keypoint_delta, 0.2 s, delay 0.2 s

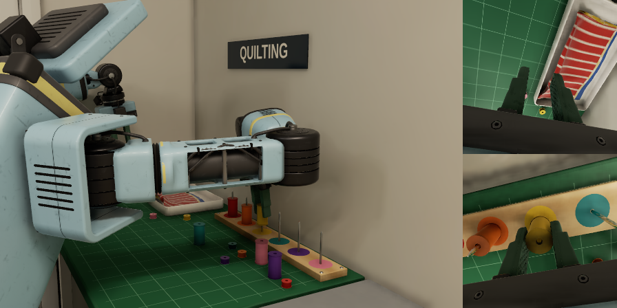R 78 346 1178, 13 99 6, 48 0 -88, 27. L -331 222 1473, 14 98 10, 83 -17 53, 28. Base. Camera 418, 0 17 99, 100 0 0

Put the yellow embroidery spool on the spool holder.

R500517500502500496498501504 B500500500
